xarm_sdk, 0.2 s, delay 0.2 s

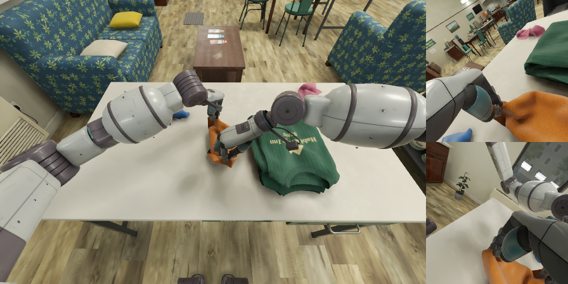R 490 -50 908, -2 17 -99, -8 98 17, 0, tips 19 51 153, 31 62 155, 6 61 153. L 712 -6 878, 2 -1 -100, -89 46 -3, 0, tips 21 -47 153, 30 -63 155, 6 -61 154. Base. Head 0 55. Camera 192 0 1423, 57 0 -82, 0 -100 0
right.set_servo_cartesian([489.9, -49.6, 907.6, 170.3, -0.3, -175.4])
right.set_gripper_position(0)
right.move_thumb(18.7, 50.7, 153.0)
right.move_index(31.4, 61.9, 154.7)
right.move_middle(6.4, 61.5, 153.1)
left.set_servo_cartesian([712.0, -6.4, 877.7, -178.5, -0.2, -117.4])
left.set_gripper_position(0)
left.move_thumb(20.7, -47.2, 153.3)
left.move_index(29.6, -62.5, 154.9)
left.move_middle(6.4, -60.9, 153.7)
base.move(0.0, 0.0, 0.0)
head.move(0.0, 55.0)

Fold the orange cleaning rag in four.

right.set_servo_cartesian([492.8, -50.8, 918.3, 169.0, -0.7, -172.6])
right.move_thumb(23.5, 67.4, 147.3)
right.move_index(29.3, 49.2, 149.4)
right.move_middle(6.6, 58.3, 151.5)
left.set_servo_cartesian([727.8, -8.0, 896.2, -178.8, -0.3, -114.9])
left.move_thumb(23.3, -65.0, 147.4)
left.move_index(29.4, -49.4, 149.8)
left.move_middle(6.2, -58.0, 152.2)
base.move(-0.1, -0.2, 0.0)
head.move(0.0, 54.9)
